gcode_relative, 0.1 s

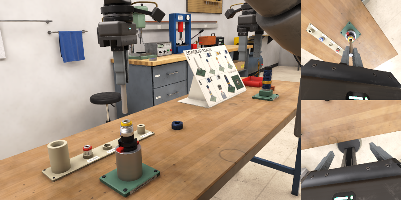R 330 -121 1072, 0 0 -100, 0 -100 0, 110. L 454 307 1058, 0 0 -100, -49 87 0, 11. Base. Camera 46 660 1154, 65 -71 -27, -74 -67 -4

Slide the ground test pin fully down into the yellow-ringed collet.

T2 G91 G1 X0.1 Y-0.2 Z-1.3 A0.0 B0.0 C0.0 S0.1
